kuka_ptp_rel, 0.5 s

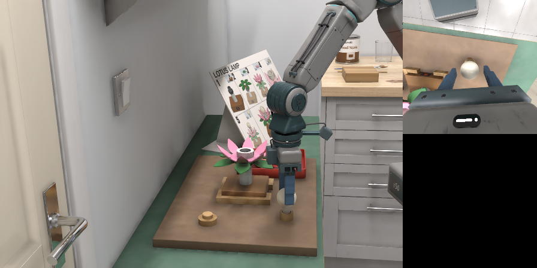R joints 12 28 29 112 -19 45 32, 511 89 88, 0 0 -100, 8 100 0, 64. Torso joints 464. Camera 821 1275 634, -9 -95 -31, -99 11 -4

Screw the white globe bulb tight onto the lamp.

PTP_REL {A1 -0.88, A2 1.49, A3 -0.97, A4 0.62, A5 -1.09, A6 -2.02, A7 0.97}
